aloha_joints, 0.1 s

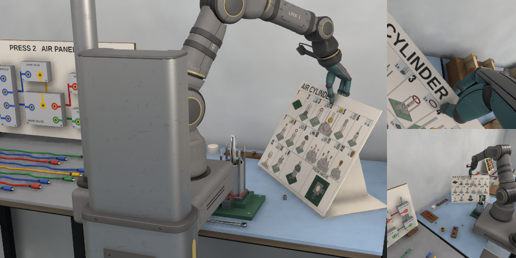R joints 37 23 -1 89 -6 43 14, 460 -309 1047, -12 13 -98, 66 -73 -18, 0, tips 13 32 104, 17 44 105, 4 43 106. Torso joints 583. Base. Camera -1120 -491 1414, 90 34 -27, 35 -94 -2
[0.647, 0.396, -0.015, 1.546, -0.106, 0.742, 0.237, 0.00, 0.013, 0.032, 0.104, 0.017, 0.044, 0.105, 0.004, 0.043, 0.106, 0.583, 0.000, 0.000, 0.000]

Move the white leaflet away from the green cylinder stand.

[0.646, 0.394, -0.016, 1.550, -0.107, 0.739, 0.238, 0.01, 0.013, 0.030, 0.103, 0.018, 0.045, 0.104, 0.003, 0.044, 0.105, 0.583, 0.000, 0.000, 0.000]
